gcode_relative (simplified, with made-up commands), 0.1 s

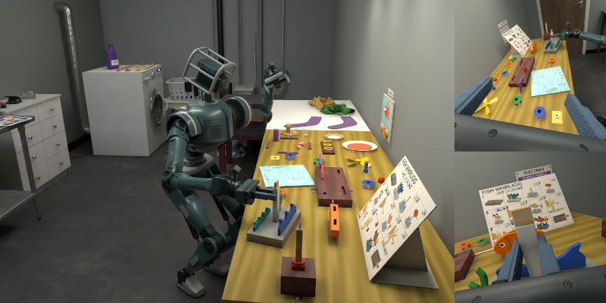R 721 -449 128, 97 25 0, 25 -97 0, 23. L 253 327 341, 69 -67 -27, -71 -55 -44, 110. Base. Camera 1392 -1508 709, -60 73 -32, 78 63 -3

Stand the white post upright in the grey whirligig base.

T1 G91 G1 X0.0 Y0.1 Z-2.5 A0.0 B0.0 C0.0 S0.3
